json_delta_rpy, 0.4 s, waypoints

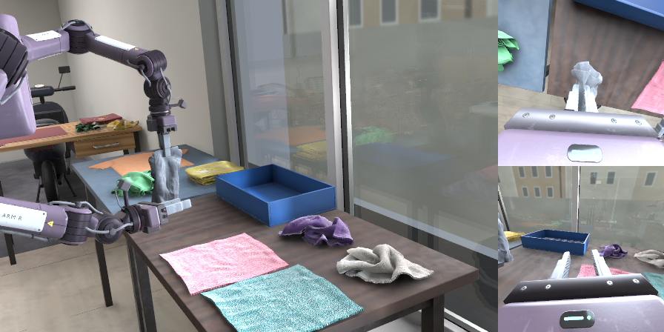R 435 -172 145, 98 19 0, 19 -97 14, 42. L 516 164 211, 0 0 -100, 15 -99 0, 9. Base. Camera 46 -1353 544, 44 87 -25, 88 -47 -8

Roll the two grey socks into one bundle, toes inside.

{"right": {"position": {"x": -0.1, "y": 1.2, "z": 0.3}, "rotation": {"roll": -0.1, "pitch": 0.0, "yaw": 0.0}}, "left": {"position": {"x": 10.9, "y": 84.7, "z": -5.0}, "rotation": {"roll": -0.3, "pitch": 0.0, "yaw": 0.3}, "grip": 0.04}, "base": {"forward": 0.0, "left": -0.1, "turn_left": 0.0}}
